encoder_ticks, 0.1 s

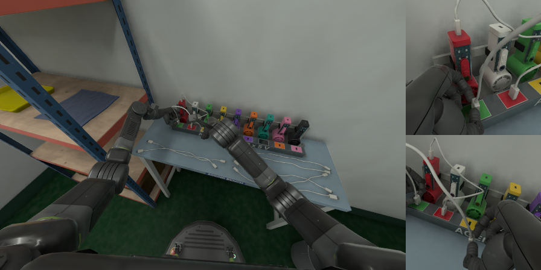R joints 38 9 -45 110 5 -88 70, 501 24 116, 17 39 -90, 97 -22 9, 1, tips 18 36 106, 18 58 108, 6 45 62, -10 43 56, -22 42 51. L joints 46 17 -10 56 65 -68 -14, 630 172 50, -11 -59 -80, -95 31 -10, 3, tips 17 -34 106, 19 -60 108, 6 -45 63, -10 -43 56, -22 -42 51. Torso joints 293. Base. Camera 91 5 580, 65 4 -76, 5 -100 0
2479,2148,1540,3295,2110,1050,2846,1,18,36,106,18,58,108,6,45,62,-10,43,56,-22,42,51,2576,2241,1932,2685,2792,1273,1887,3,17,-34,106,19,-60,108,6,-45,63,-10,-43,56,-22,-42,51,293,0,0,2048

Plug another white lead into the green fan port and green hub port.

2480,2148,1541,3293,2110,1051,2846,0,18,43,102,20,50,103,6,45,63,-10,43,56,-21,42,51,2579,2238,1932,2668,2793,1278,1873,0,20,-52,96,21,-42,97,6,-45,63,-11,-43,56,-21,-41,51,293,0,0,2048
